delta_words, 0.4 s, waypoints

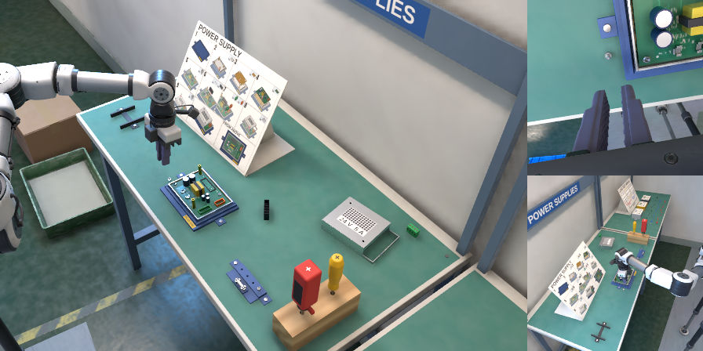R -269 1000 1094, -10 99 -8, 62 0 -79, 14. Base. Camera 1094, 0 70 72, 100 0 0

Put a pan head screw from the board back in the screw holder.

R right 10 down 64 away 15 tipnear 1 ccw 11 tipleft 1
